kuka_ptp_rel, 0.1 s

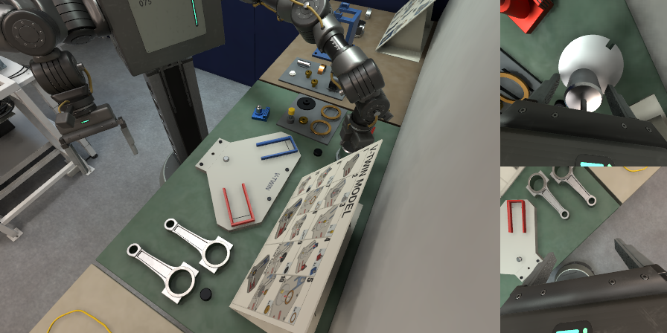R joints 134 51 -124 140 -70 -6 -1, 453 -336 198, 40 -3 -91, -8 -100 0, 110. L joints 93 8 -131 31 -69 35 2, 697 285 37, 0 0 -100, 89 -45 0, 85. Torso joints 724. Base. Camera 984 -255 705, -51 31 -81, 55 84 -3

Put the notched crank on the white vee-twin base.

L: PTP_REL {A1 0.01, A2 0.01, A3 0.06, A4 0.06, A5 -0.02, A6 -0.08, A7 0.02}
L: GRIP(45.2)
